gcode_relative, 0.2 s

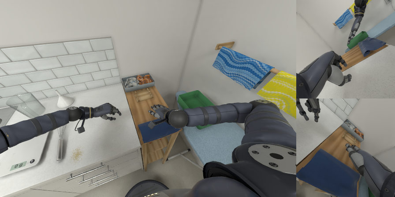R 414 -201 979, 6 0 -100, 100 -2 6, 29, tips 55 104 74, 26 143 97, 4 153 102, -17 145 97, -39 121 87. L 538 28 974, 4 -50 -87, -7 86 -50, 17, tips 15 -25 124, 15 -69 125, 6 -44 74, -10 -40 66, -22 -39 60. Base. Head -20 46. Camera 126 -28 1511, 66 -24 -72, -34 -94 0

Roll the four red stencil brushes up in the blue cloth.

T1 G91 G1 X0.9 Y0.2 Z-13.8 A-0.4 B-5.0 C0.0 S28.8
